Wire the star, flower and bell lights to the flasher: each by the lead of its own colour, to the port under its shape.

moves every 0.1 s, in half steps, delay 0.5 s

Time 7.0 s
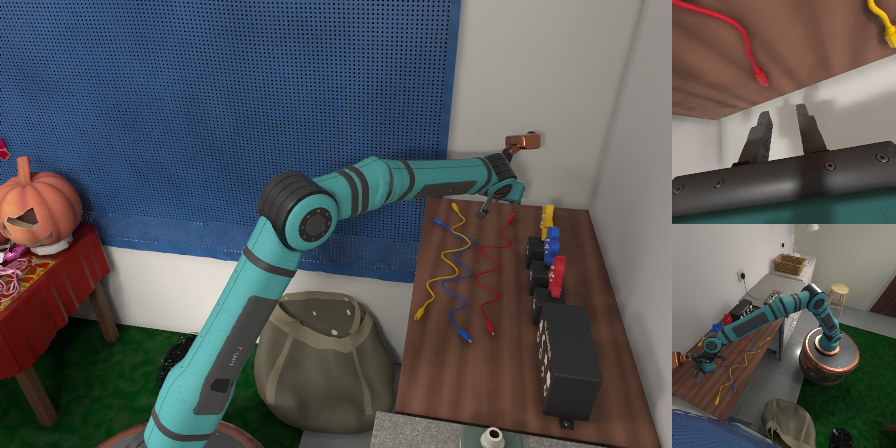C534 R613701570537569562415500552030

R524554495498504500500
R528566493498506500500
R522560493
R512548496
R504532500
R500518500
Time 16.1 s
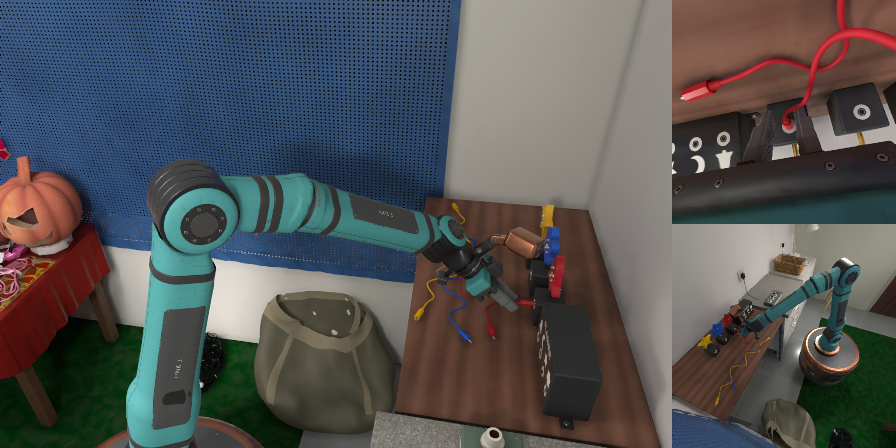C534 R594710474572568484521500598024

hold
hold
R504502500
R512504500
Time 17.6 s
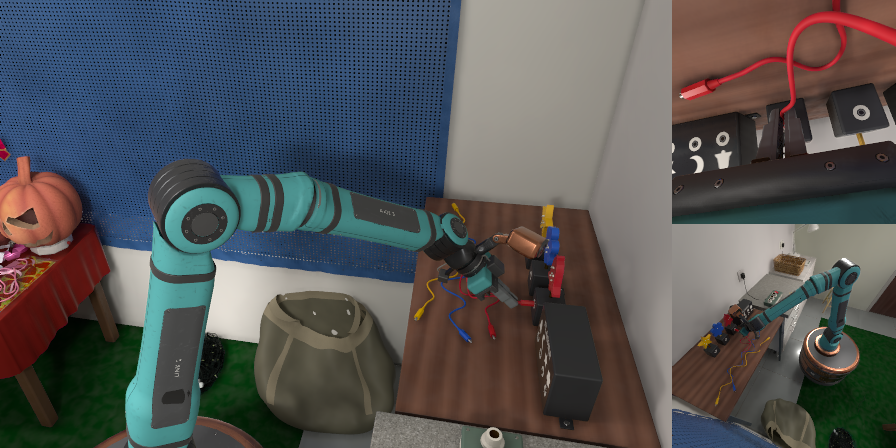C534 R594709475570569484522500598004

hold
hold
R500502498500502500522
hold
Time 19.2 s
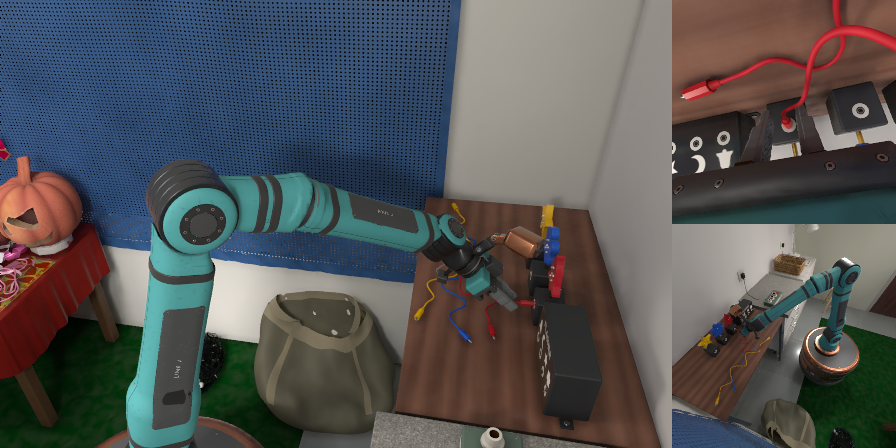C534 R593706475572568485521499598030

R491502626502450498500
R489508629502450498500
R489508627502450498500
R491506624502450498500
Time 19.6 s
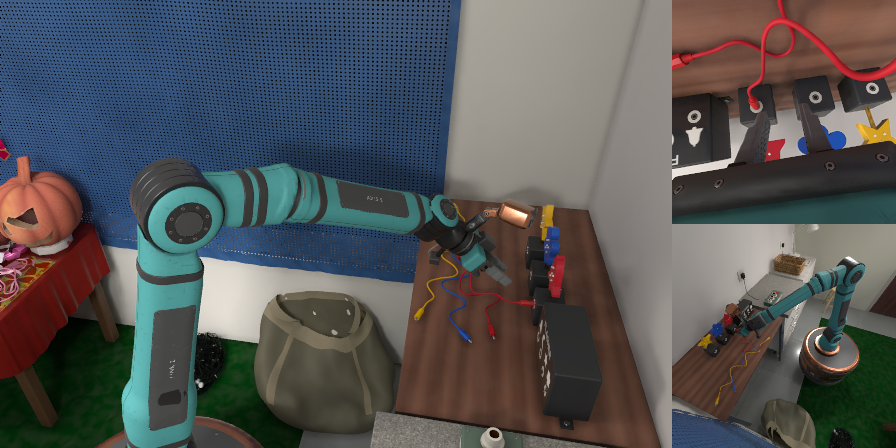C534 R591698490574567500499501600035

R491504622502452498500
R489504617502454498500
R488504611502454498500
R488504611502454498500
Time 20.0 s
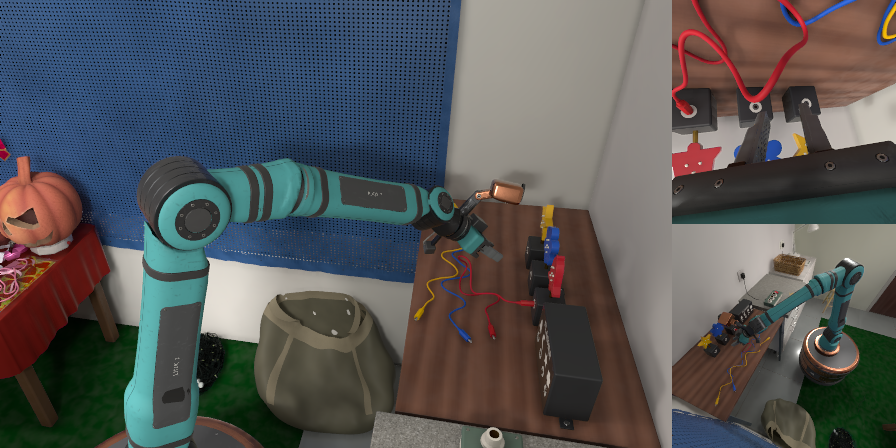C534 R590698509572567519474501597035

R488502613502452498500
R487502617502452498500
R487498617504450498500
R487496617504450500500
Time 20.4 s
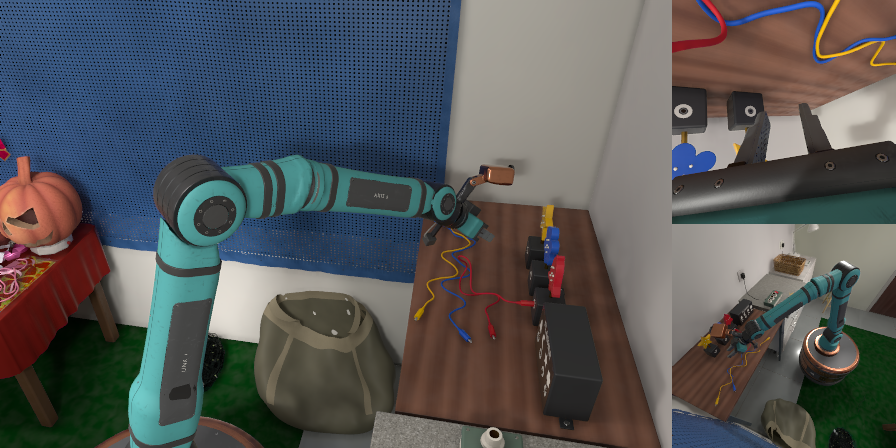C534 R588698531564566540446501584035

R486494615504450500500
R484494613504450500500
R484500611502448500500
R484508607502448500500
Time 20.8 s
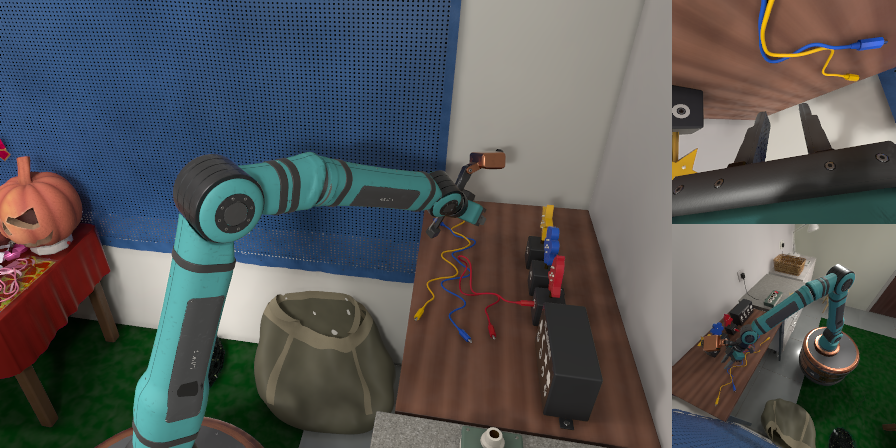C534 R586699547553565554427501569035

R486522601502450500500
R487534585504458500500
R490544564504468500500
R494540540502480500500
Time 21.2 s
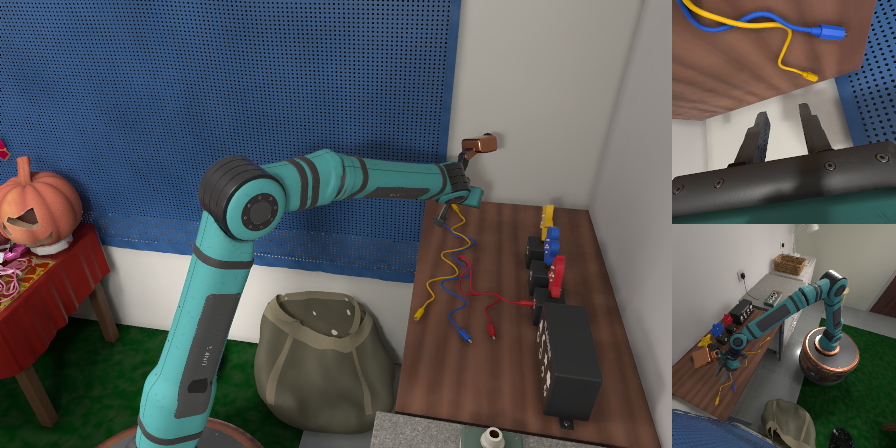C534 R584697566535564568411501545035

hold
R496510508500496500500
R496502502
hold
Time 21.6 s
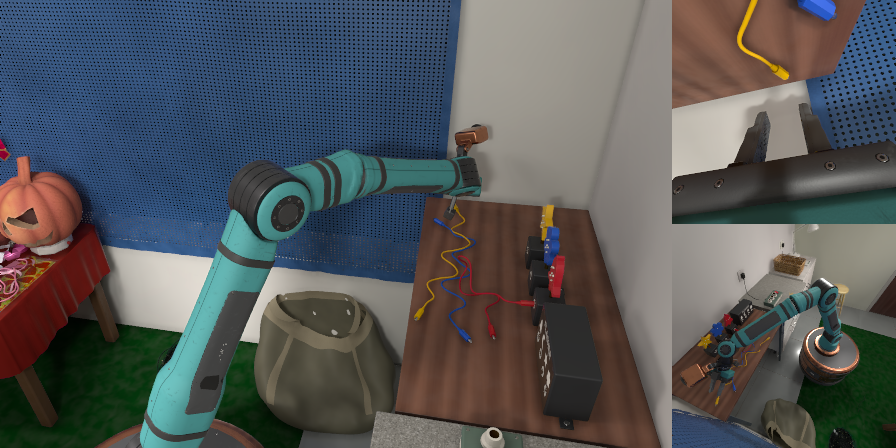C534 R582702583514563576402501518035

hold
hold
R498504502500500500503
R500518504500506500500
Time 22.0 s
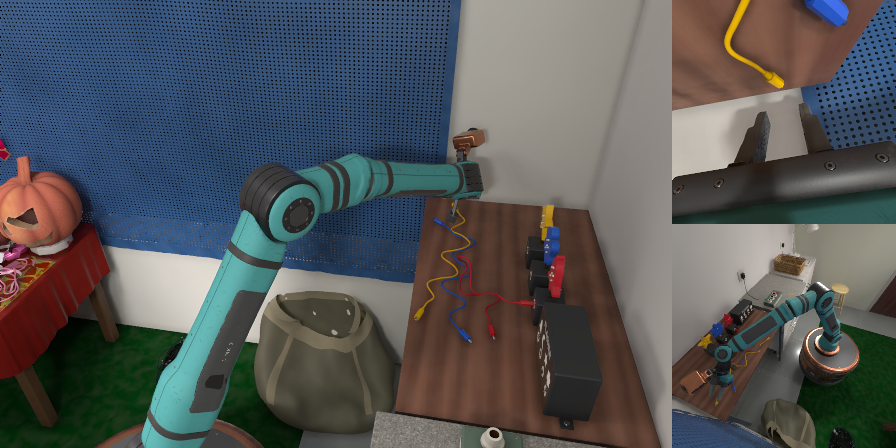C534 R582705586511563577401501513035

R504534504500512502500
R504548506500516502500
R504550506500514500500
R502544504500510500500
R502530502
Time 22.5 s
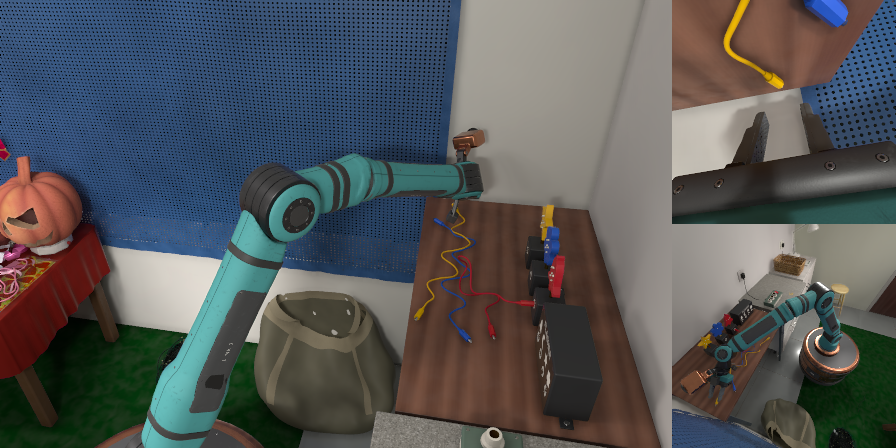C534 R582705586511563577401501514038

R500520500
R498514500
hold
hold
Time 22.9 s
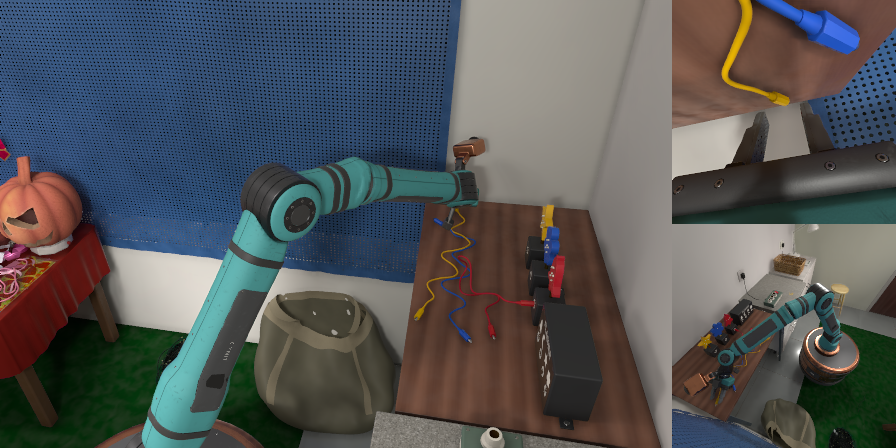C534 R583712586516563576402500521038

hold
R498500502500500500462
hold
hold
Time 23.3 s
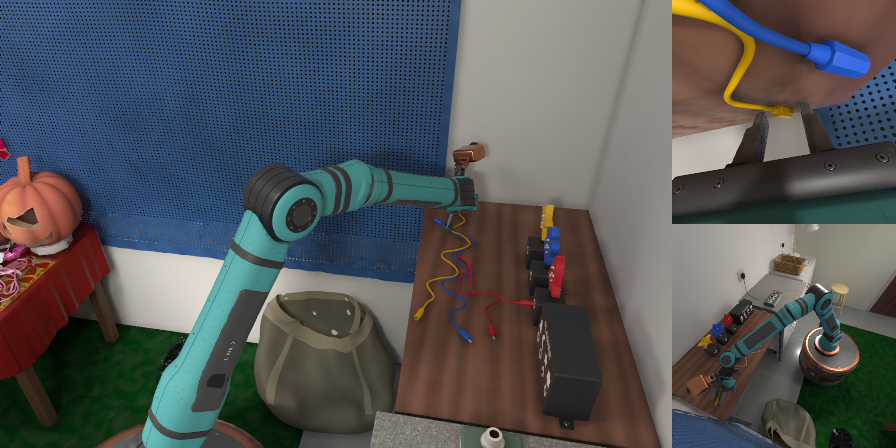C534 R583715586517563576403499523038

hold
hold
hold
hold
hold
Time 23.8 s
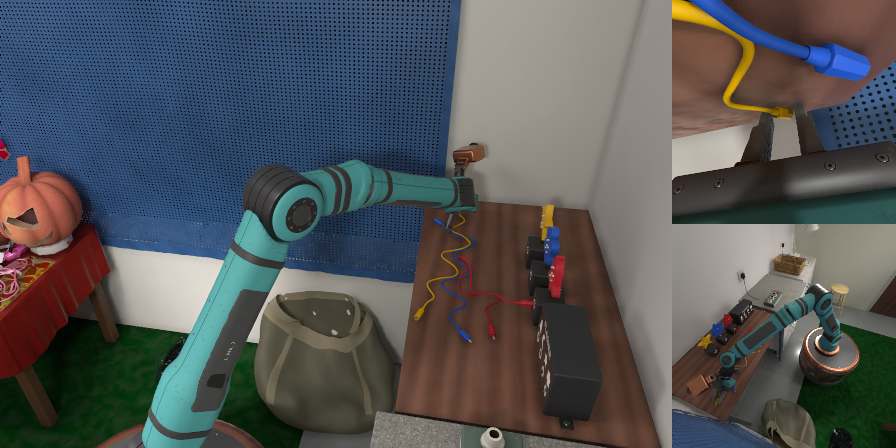C534 R583715586517563576403499523013

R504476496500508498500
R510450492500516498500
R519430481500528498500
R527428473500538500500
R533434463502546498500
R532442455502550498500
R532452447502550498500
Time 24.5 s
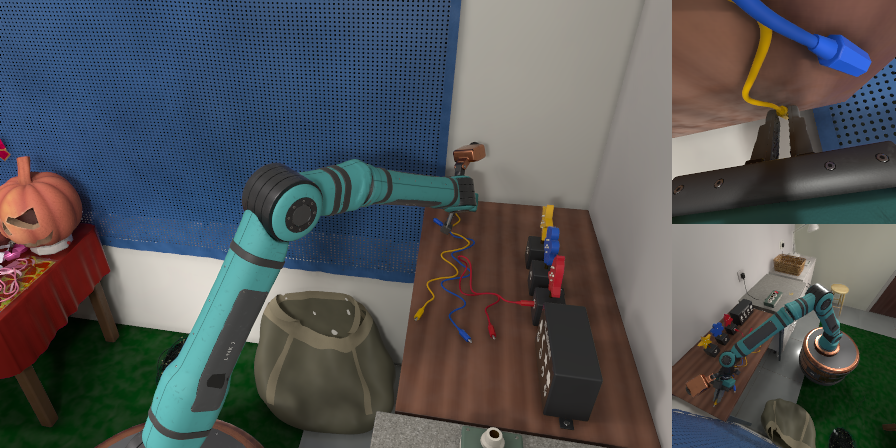C534 R583714586519563575403500525012

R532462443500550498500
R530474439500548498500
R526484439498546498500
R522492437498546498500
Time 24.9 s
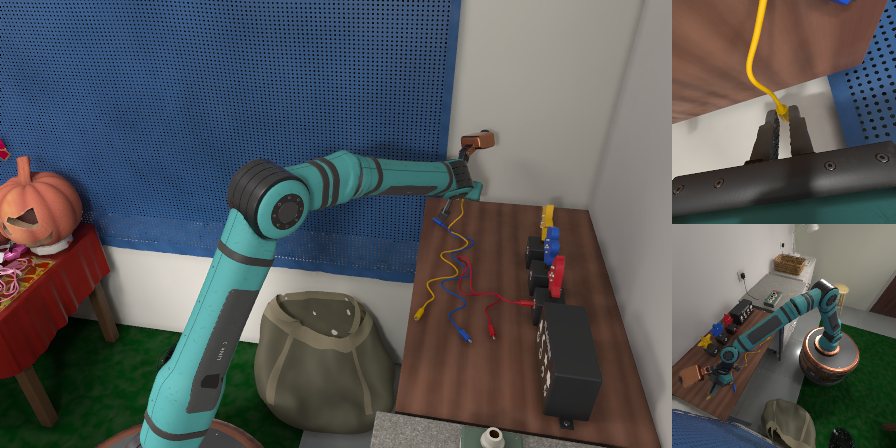C534 R589701580537562569412499548012

R520496437500546498500
R517500433500546498500
R515504429500548500500
R513504425498548500500
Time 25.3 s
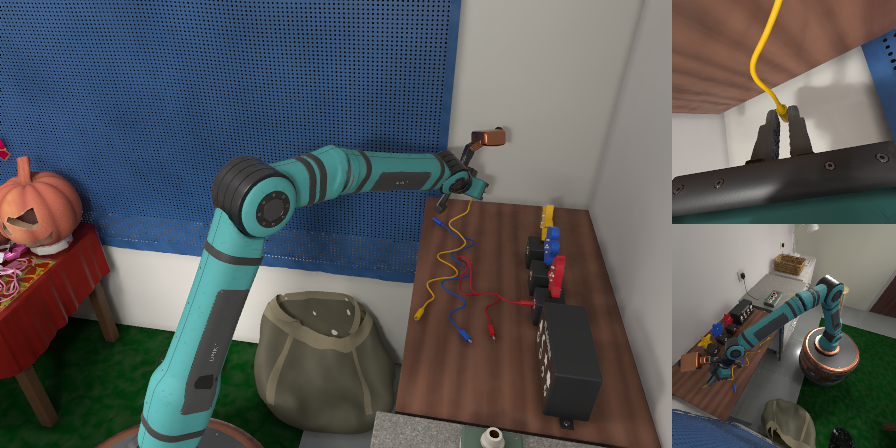C534 R594696571553562557427499569012

R511502422498550500500
R509502420498550498500
R507504418498552498500
R507506418498552500500
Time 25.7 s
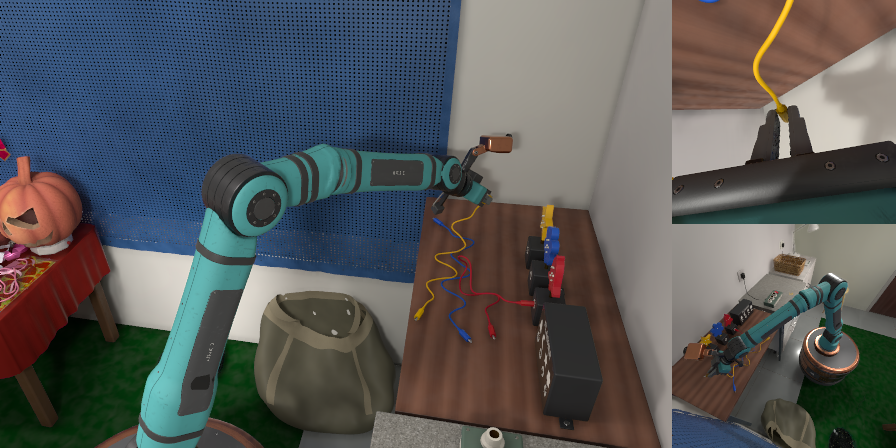C534 R598695560567562542448499585012

R505508418498550500500
R505510420498550502500
R503512420498550500500
R507518430498544502500
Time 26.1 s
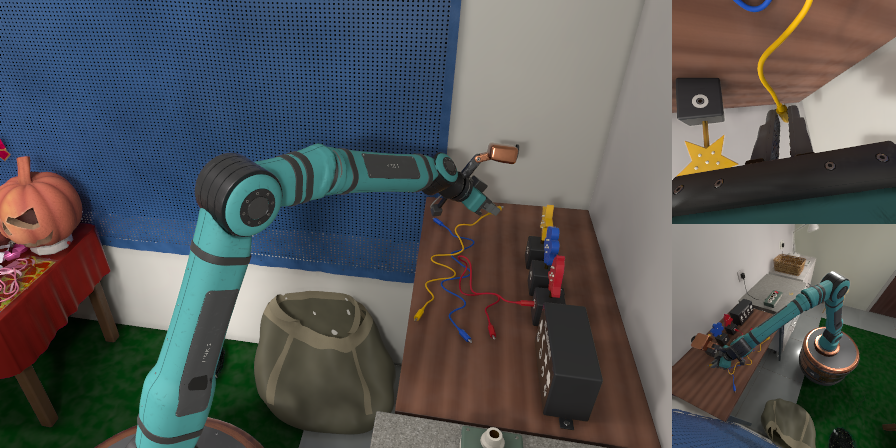C534 R600695545576562519477499597012

R514524443498534500500
R515522463498522502500
hold
R502504494
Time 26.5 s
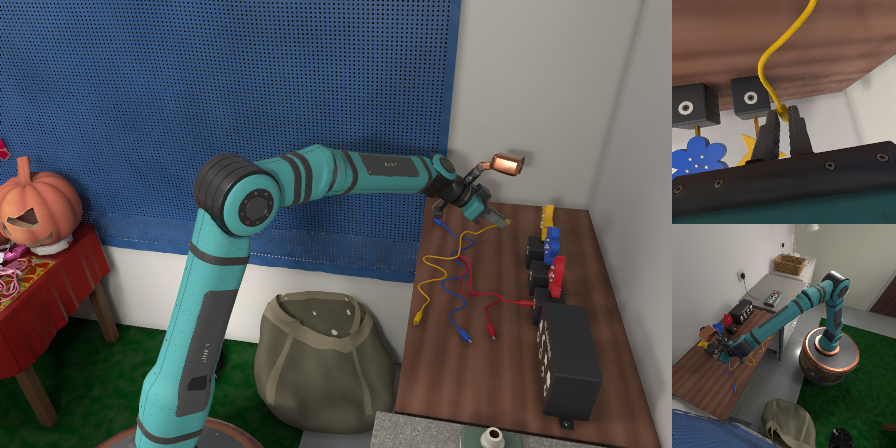C534 R602696531578562496506499600012

R498502500
hold
hold
R500512500500500504500
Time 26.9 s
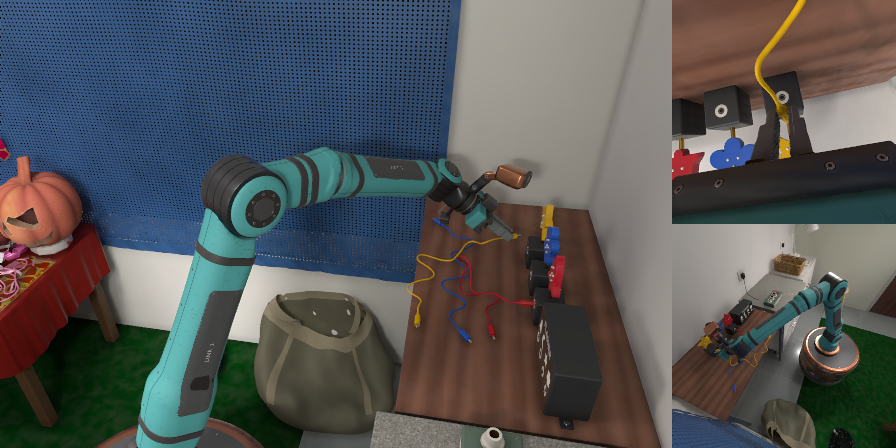C534 R604699523576563484521499598012

R502524500500500510500
R506538500503500518500
R508546500505500522500
R512540498505500520500
R514528497503500514500
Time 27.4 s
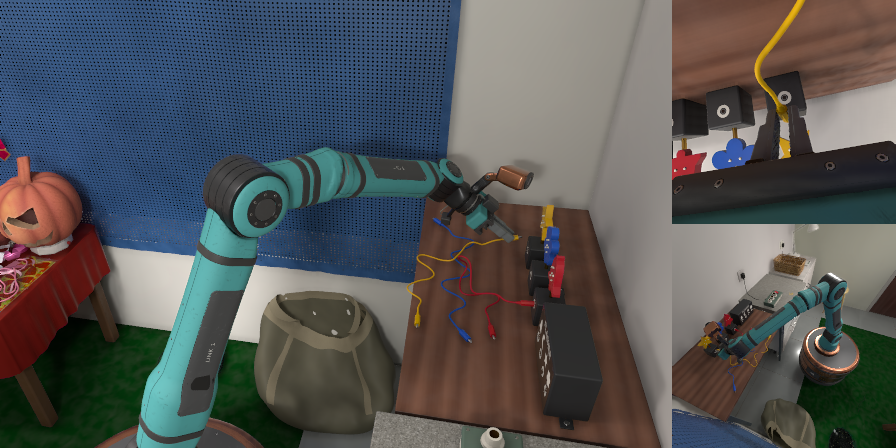C534 R604700523576563483522500598012

R510514498
hold
hold
hold
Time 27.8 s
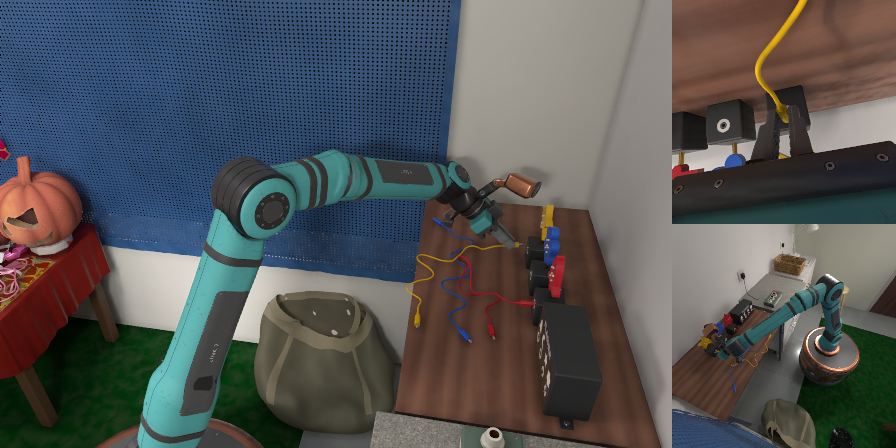C534 R606706523568571484522500598012

R502500500500500498500
R508500500
R512500498
R514500497
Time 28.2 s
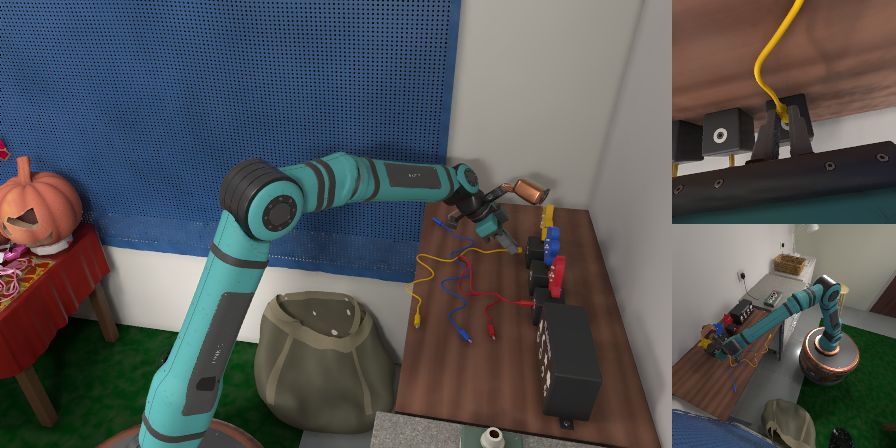C534 R608708522566574485522501598012

R516502497
R522502495
R526506495
R530506495
R530506495
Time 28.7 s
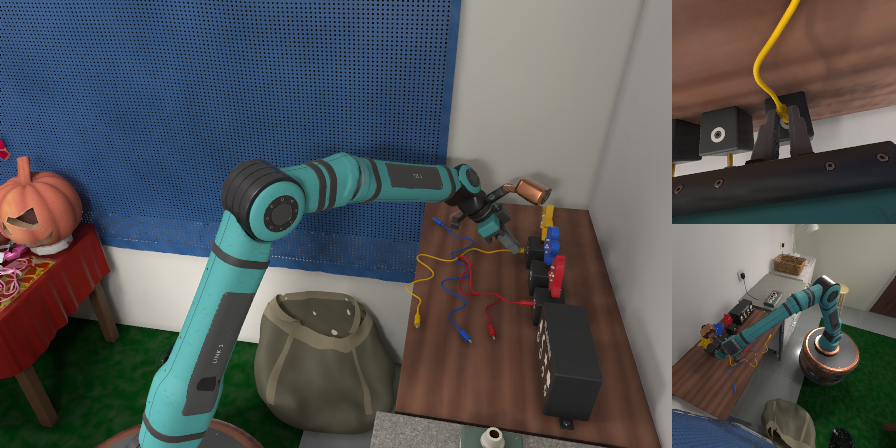C534 R609708522566573485522500598012

hold
hold
hold
R510508498
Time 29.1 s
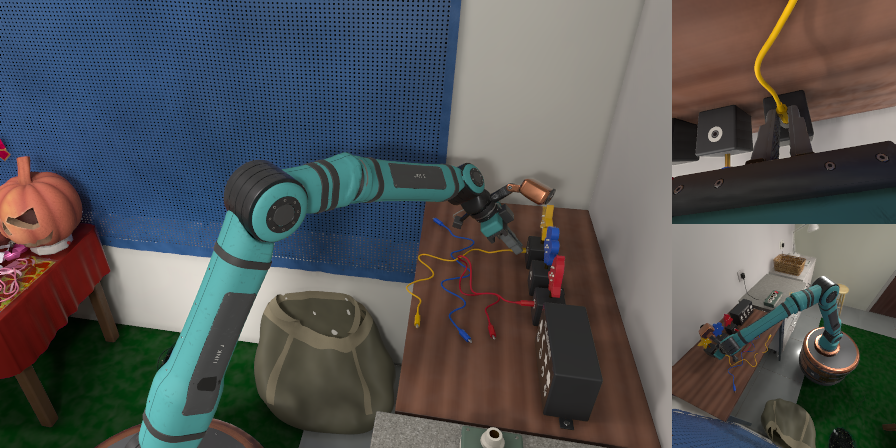C534 R610708522565575485522501598012

R500508500500500492512
R498508500
hold
hold
hold
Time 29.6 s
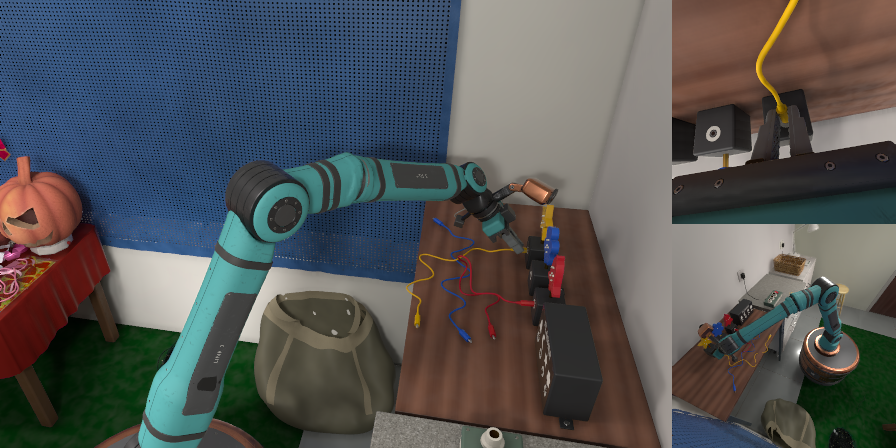C534 R611708522564575485522501598012

hold
hold
hold
hold
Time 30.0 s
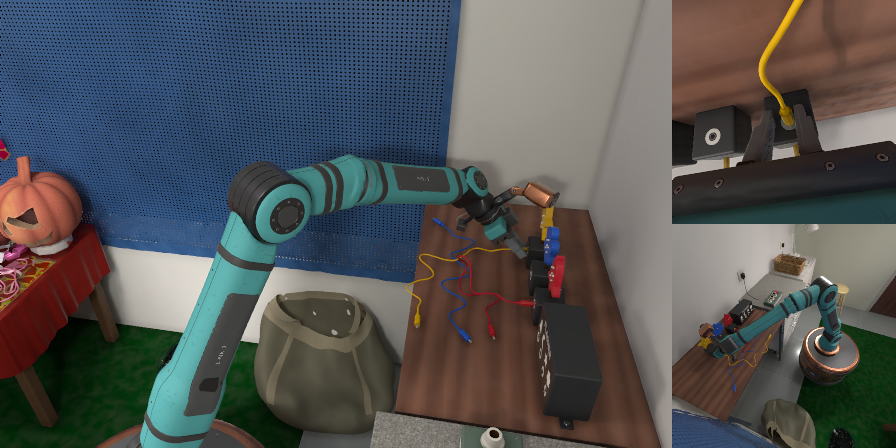C534 R612709520566574485523500597024

hold
R482502505498500498500
R470504509498498494500
R458504512498498492500
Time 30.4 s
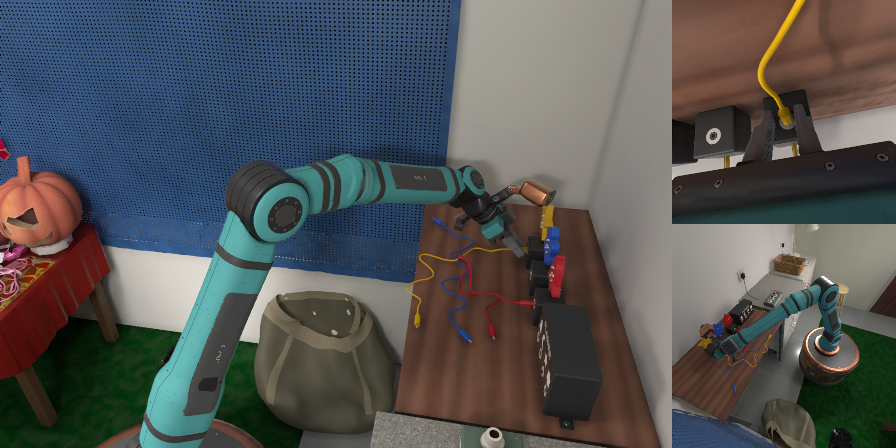C534 R611709521567573485522500597024

R460504512498498492500
R472506507
hold
R494502502
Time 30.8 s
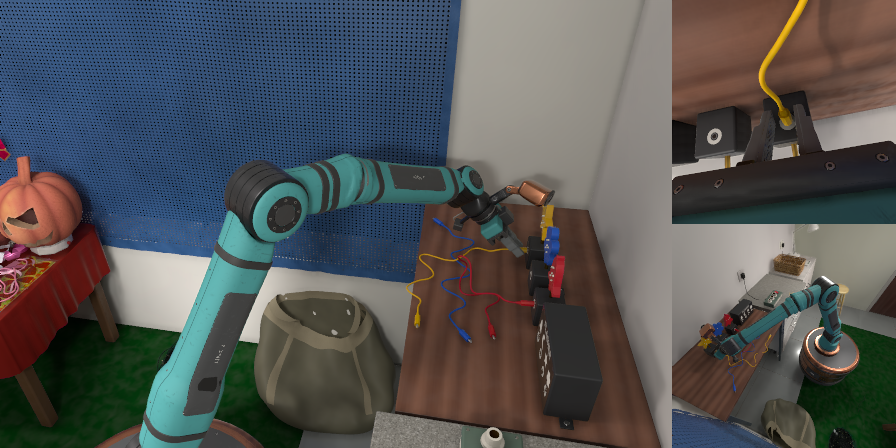C534 R610709522567573485522500598024

R498500502500500498476
hold
hold
hold
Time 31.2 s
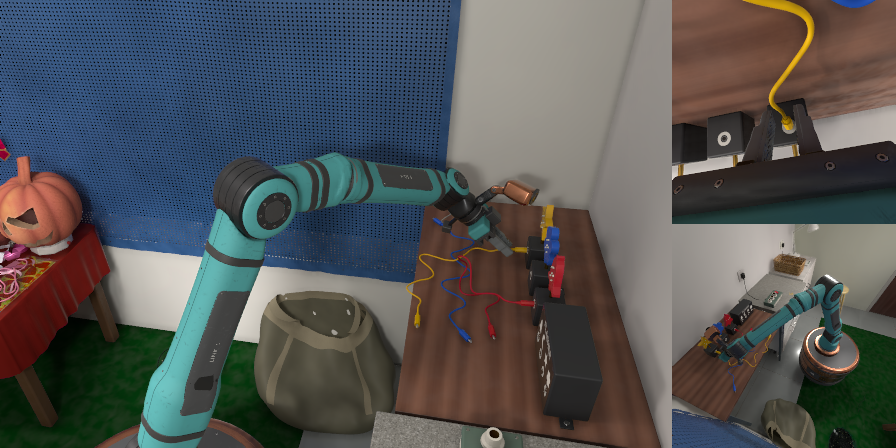C534 R604709523570570484521501598024

hold
hold
R508504498
R516506497
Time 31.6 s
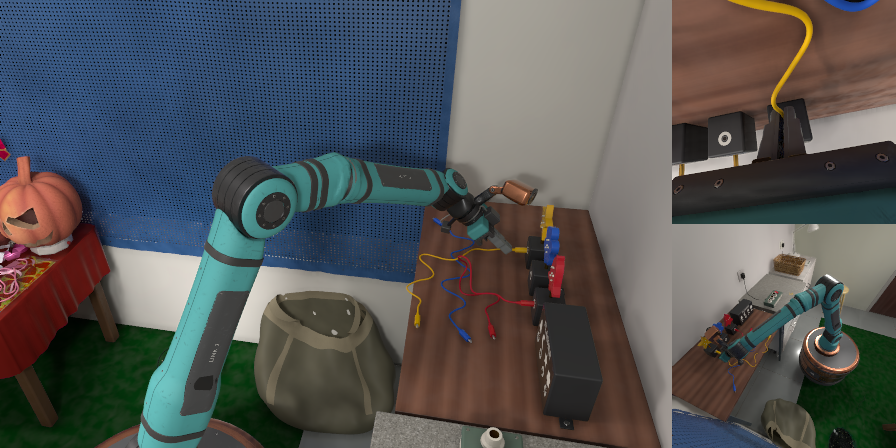C534 R604709523571569485521500598003

R522508495
R530508493500500500500
R532508491
R536508491
hold
R534510491
hold
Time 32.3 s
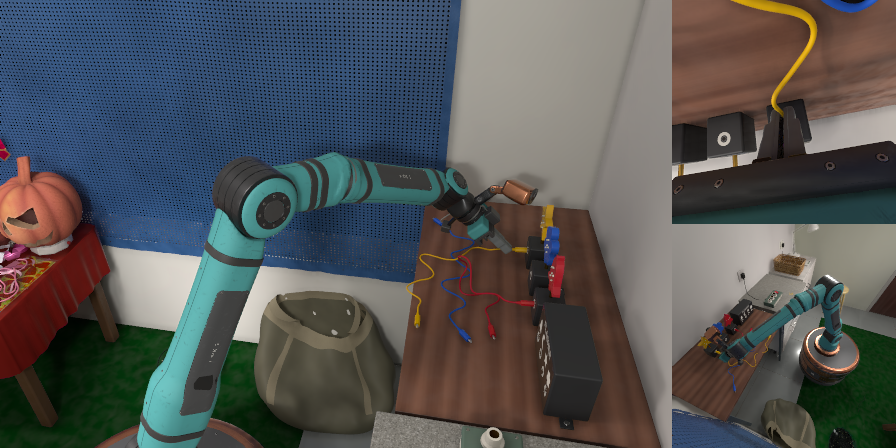C534 R604709524570570485521500598003

hold
R512508496
R496504498
R492504500
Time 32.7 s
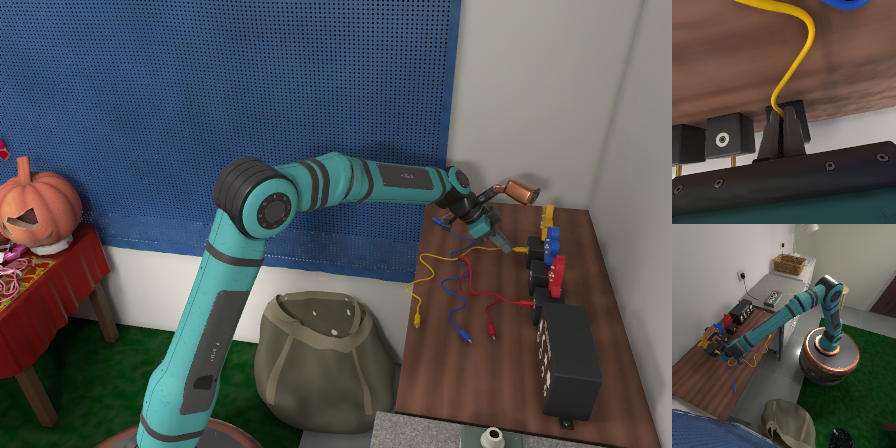C534 R605709524568571485521500598003

hold
hold
hold
R500504498500502500523
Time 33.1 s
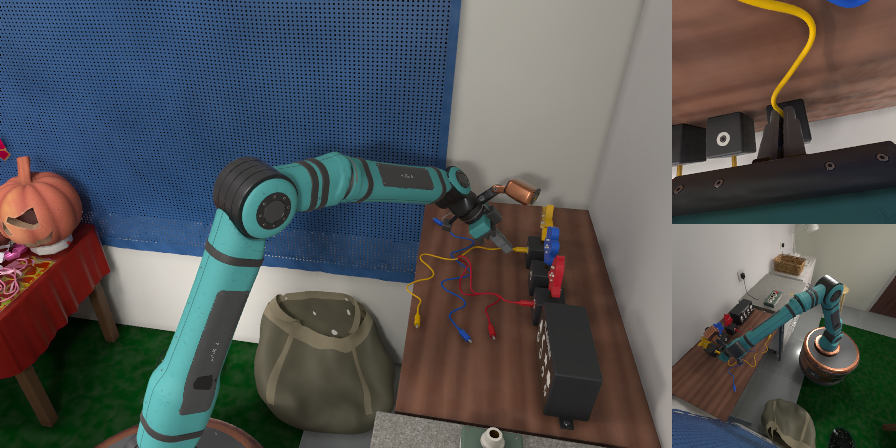C534 R605709524569571485521500598003

hold
hold
hold
hold
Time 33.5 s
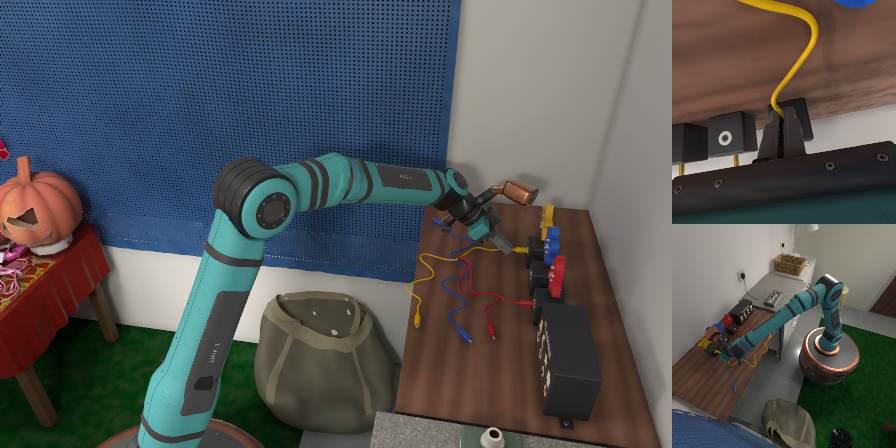C534 R604709523570569485521500598003

hold
hold
R490474504500498500500
R482450509500494500503
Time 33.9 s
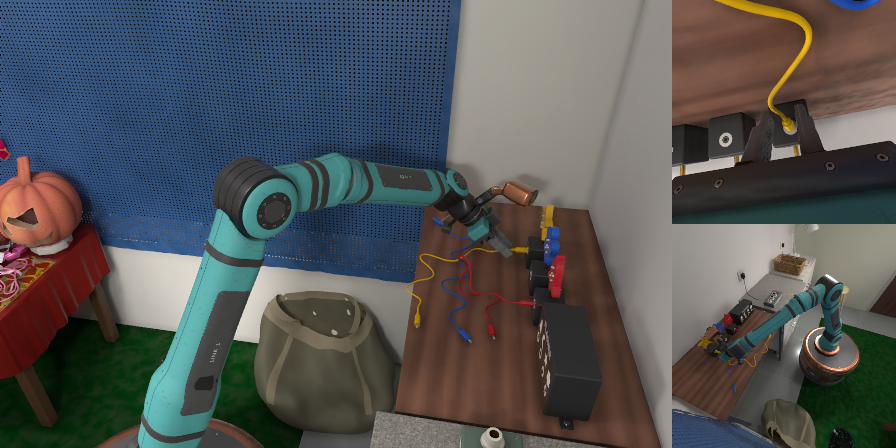C534 R604710523570570484522500598026

R475436517500482500500
R473442525500468500500
R475460531500458500500
R477470533500452498500
R479486535500452498500
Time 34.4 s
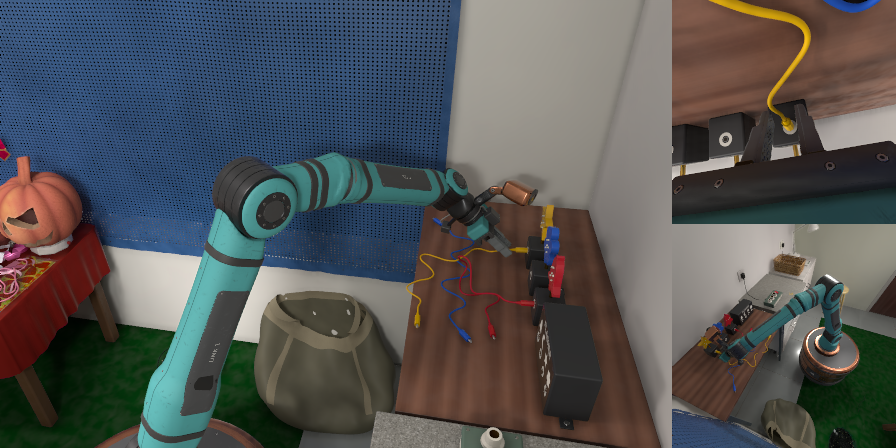C534 R604709523570570484521500598026

R477494537500452498500
R477502539500452500500
R475504539500452500500
R475506537502452500500
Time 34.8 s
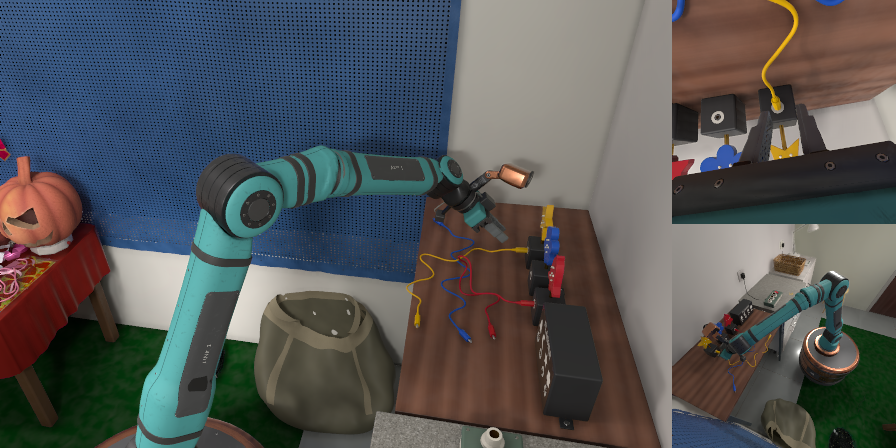C534 R600699527571570495507500600029

R473508537502452500500
R473508537502452500500
R473508539500452500500
R473504539500452500500
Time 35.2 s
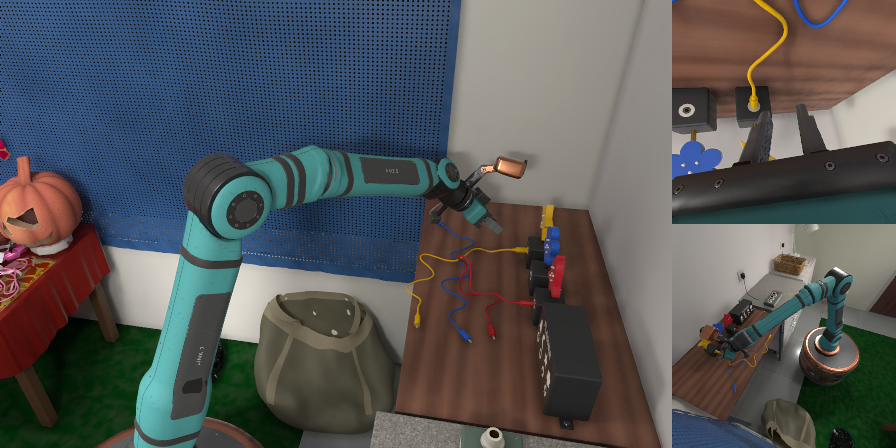C534 R596697534570570517475501597029

R472502539500452500500
R472500539500452500500
R470500539500452500500
R472500539500452500500
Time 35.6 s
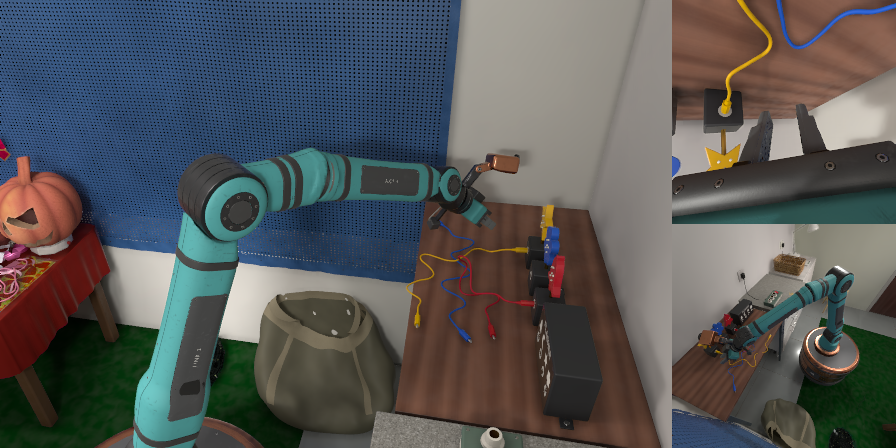C534 R592698540562569537449500586029

R469502537502450500500
R469500537502450500500
R469500535502450500500
R469500535500452500500
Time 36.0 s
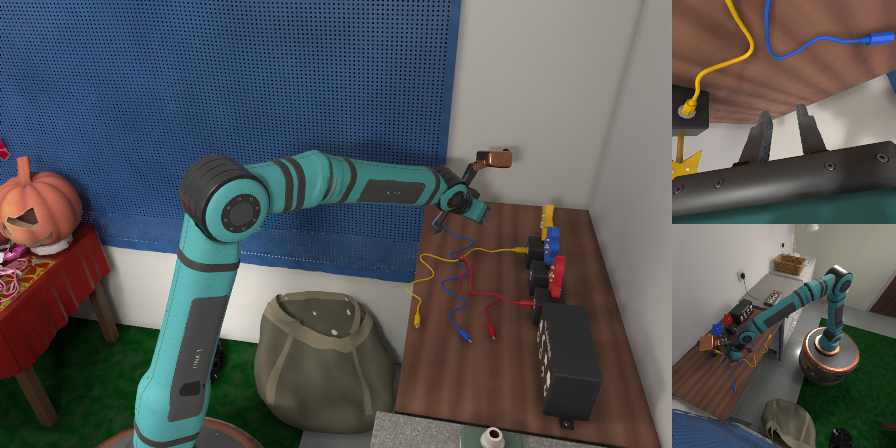C534 R588699545551570550430501571029

R469502533500452500500
R471498533500452500500
R469496531500452500500
R471494531500452502500
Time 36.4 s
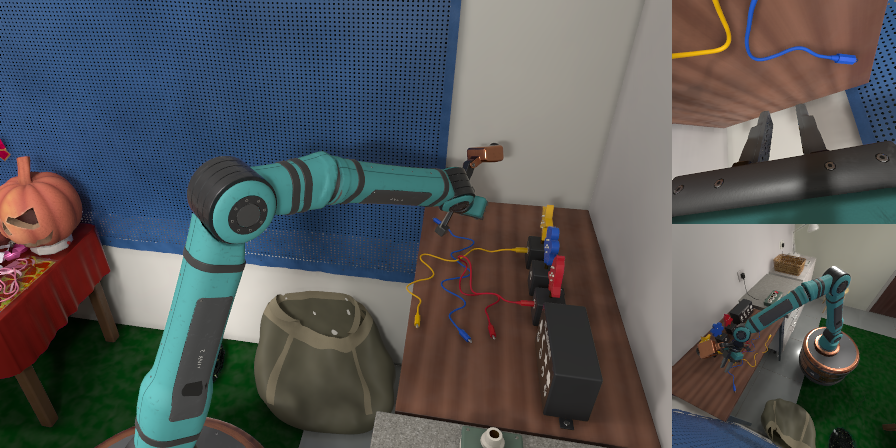C534 R584699551535570563413501549029

R469498529500452502500
R471496529500452502500
R471498527500452500500
R471504525500452500500
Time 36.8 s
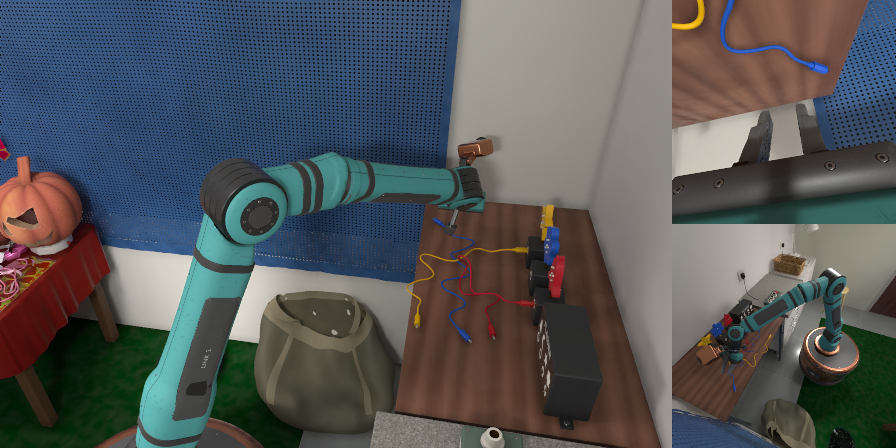C534 R579699557517570570402501522029

R471510523500452500500
R473518523500452502500
R475526521500454502500
R481536517500462502500
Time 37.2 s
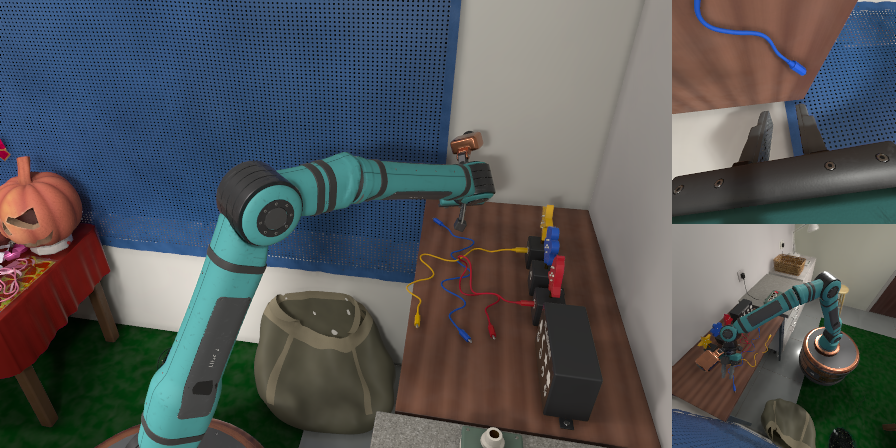C534 R573697562494570571400500491029

R484540513500472502500
R490528506
hold
hold
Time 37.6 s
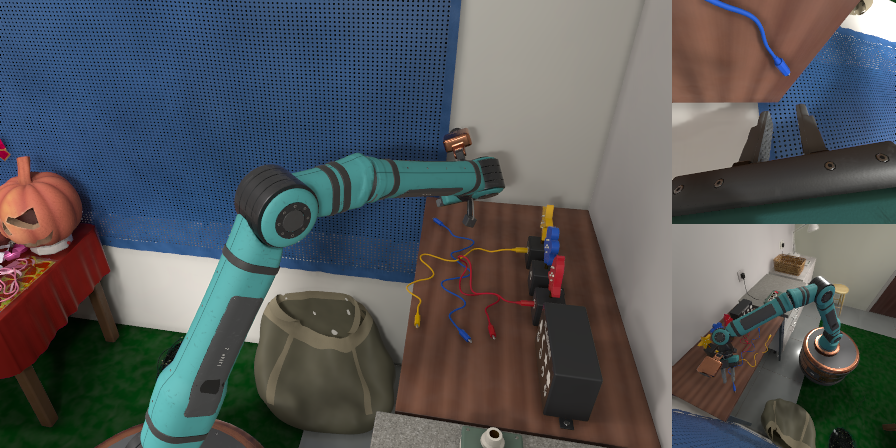C534 R570698565477570568406501466029

R498502502
hold
hold
hold
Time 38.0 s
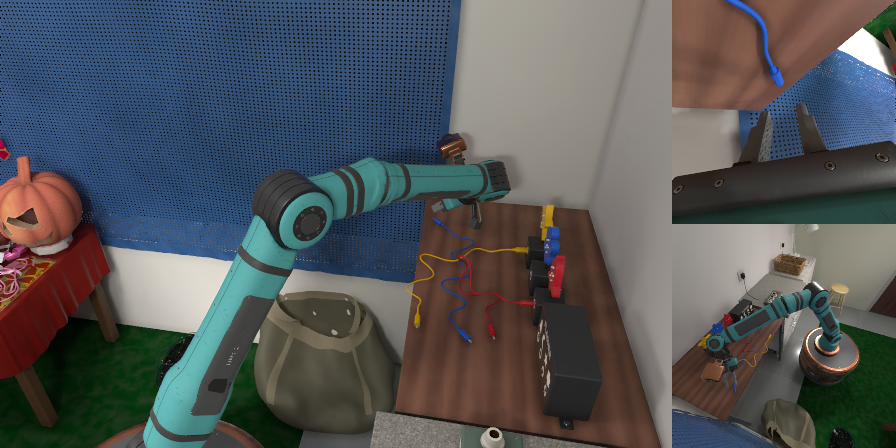C534 R567704568463569562414500449029

R498520502500498498500
R498538502
R498552502498496498500
R498552502
R498542502
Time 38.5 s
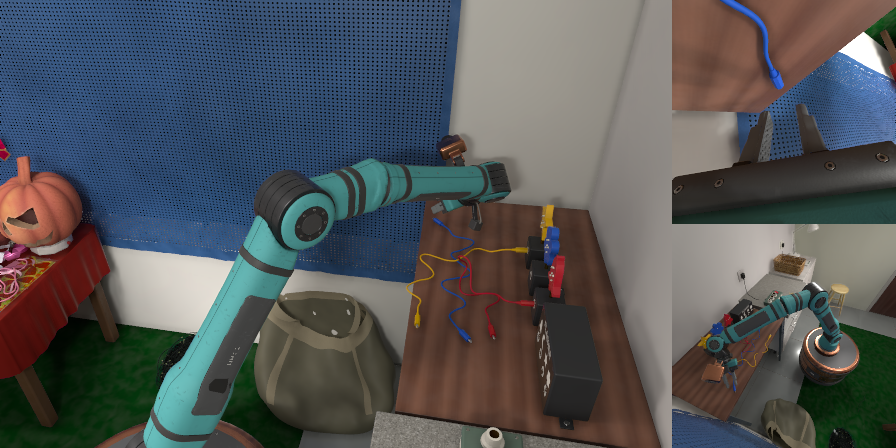C534 R567705568463569562414500449029

R498530502
R498518502
R498512502
hold
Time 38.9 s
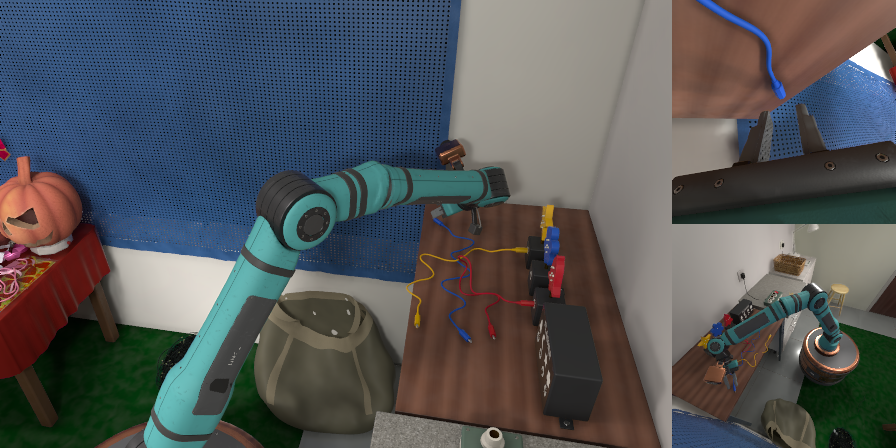C534 R567710568463570561415500448029

hold
R498502500500500500471
hold
hold
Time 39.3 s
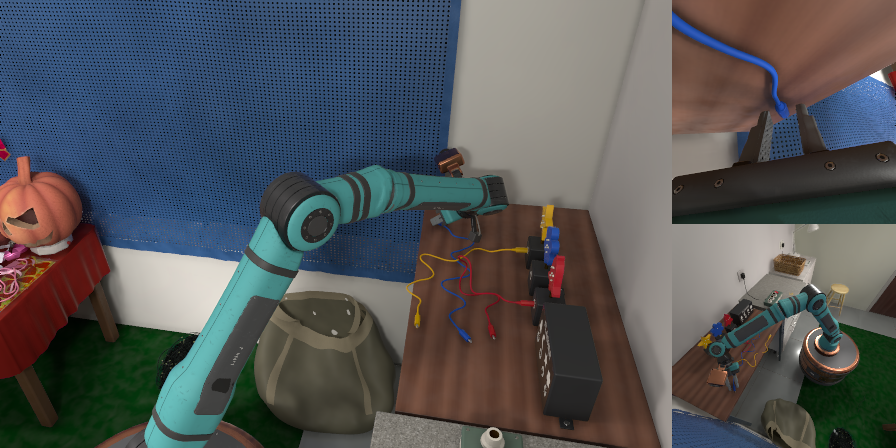C534 R567715568463570561415500447029

hold
hold
hold
R502478498500506500500
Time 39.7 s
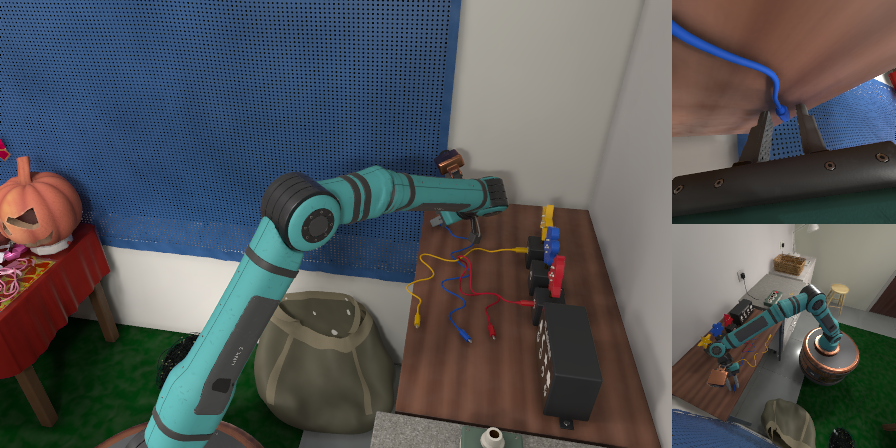C534 R567716568463570561415500447013

R504454492502514500500
R509432482502528500500
R513430473502538500500
R517438467502544500500
R519448463502546500500
R519460461502548500500
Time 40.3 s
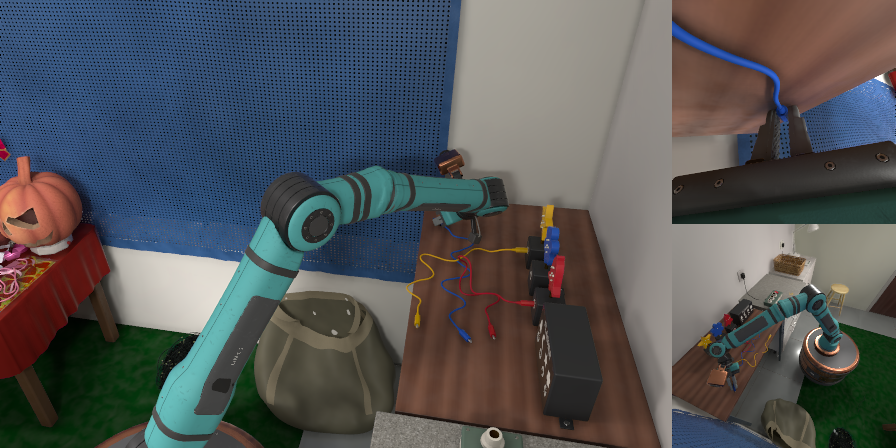C534 R567715568463570561415500448012

R518466459502548500500
R520476457502548500500
R522482455502548500500
R522488451502548498500
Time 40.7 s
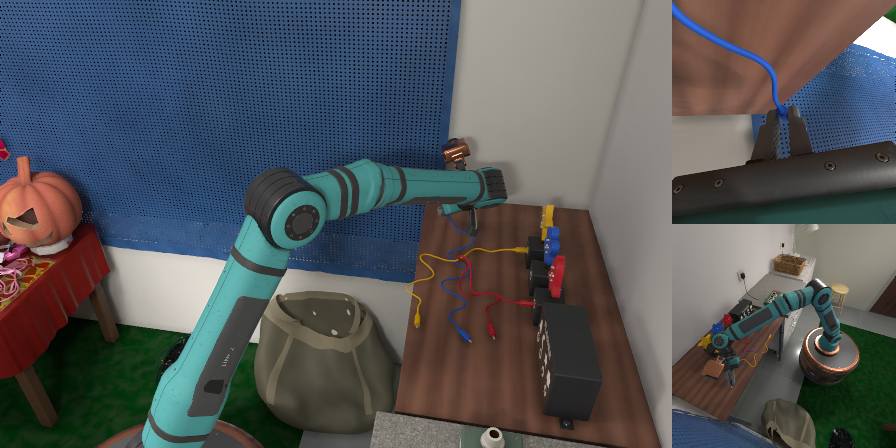C534 R569704564475569568406500465012

R520492451502548498500
R520494449500546498500
R522496449500546498500
R522500449500546498500
